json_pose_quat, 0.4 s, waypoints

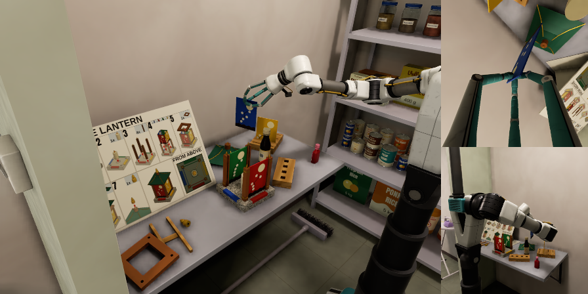R 739 9 281, 74 19 -64, -27 96 -3, 0, tips 0 -9 199, 5 3 199, -4 3 199. Base. Camera -150 968 808, 64 -58 -50, -67 -74 1
{"arm": {"position": [0.739, 0.009, 0.281], "rotation": [0.420, -0.128, 0.898, 0.045], "gripper": 0.000, "thumb": [0.000, -0.009, 0.199], "index": [0.005, 0.003, 0.199], "middle": [-0.004, 0.003, 0.199]}, "base": [0.000, 0.000, 0.000]}

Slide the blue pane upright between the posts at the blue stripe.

{"arm": {"position": [0.721, 0.091, 0.332], "rotation": [0.423, -0.082, 0.902, 0.028], "thumb": [0.000, 0.001, 0.196], "index": [-0.008, -0.004, 0.193], "middle": [0.008, -0.004, 0.193]}}
